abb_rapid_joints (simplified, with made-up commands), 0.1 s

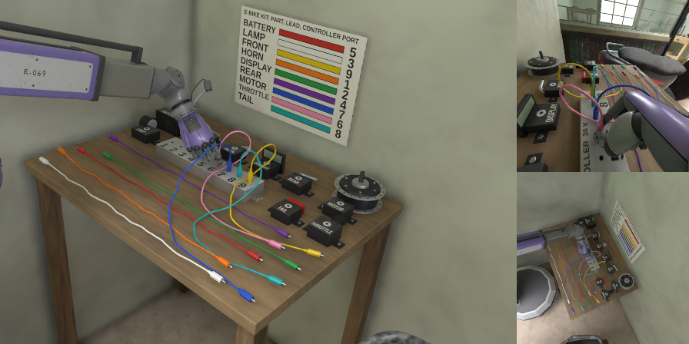R joints -15 73 142 -44 -79 149, 688 24 59, 47 -13 -87, -37 -93 -6, 0, tips 15 39 121, 17 61 122, 7 32 70, -8 28 64, -17 31 56. Torso joints 697. Base. Camera -42 -892 663, 61 63 -48, 75 -66 9
MoveAbsJ [-15.3,72.9,142.2,-43.5,-79.0,148.7], v10, fine, tool0;
g_MoveTo 0.0;
Set_thumb [15.3,39.5,121.4];
Set_index [17.2,60.6,122.0];
Set_middle [7.1,32.3,69.9];
Set_ring [-8.0,28.3,63.9];
Set_little [-17.3,31.0,56.3];
Set_torso [697.2];
Set_base [0.0,0.0,0.0];

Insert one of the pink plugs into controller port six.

MoveAbsJ [-13.9,73.2,144.4,-40.2,-78.5,146.2], v150, fine, tool0;
g_MoveTo 0.1;
Set_thumb [18.7,65.5,108.4];
Set_index [20.9,33.0,110.4];
Set_middle [7.1,32.2,69.7];
Set_ring [-8.3,28.3,63.5];
Set_little [-16.5,31.2,57.3];
Set_base [0.0,0.2,0.0];
